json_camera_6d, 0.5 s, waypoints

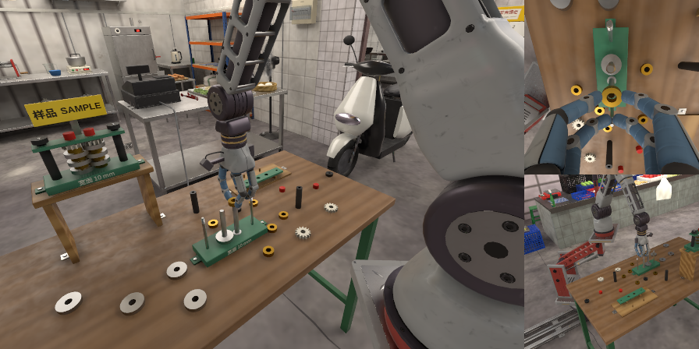R -61 58 680, 3 87 49, -64 -36 68, 24, tips 19 -19 147, 18 21 146, -18 9 143, -18 -8 143. Base. Camera 516, -2 -87 -49
{"arm": {"position": [-0.061, 0.058, 0.680], "rotation": [-0.768, 0.334, -0.547, -0.640, -0.358, 0.680], "gripper": 0.024, "thumb": [0.019, -0.019, 0.147], "index": [0.018, 0.021, 0.146], "middle": [-0.018, 0.009, 0.143], "ring": [-0.018, -0.008, 0.143]}, "base": [0.000, 0.000, 0.000]}

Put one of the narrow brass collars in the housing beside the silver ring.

{"arm": {"position": [-0.059, 0.089, 0.697], "rotation": [-0.767, 0.334, -0.547, -0.640, -0.358, 0.679], "gripper": 0.009, "thumb": [0.019, -0.010, 0.144], "index": [0.018, 0.008, 0.142], "middle": [-0.018, 0.008, 0.142], "ring": [-0.018, -0.008, 0.142]}, "base": [0.000, 0.000, 0.000]}
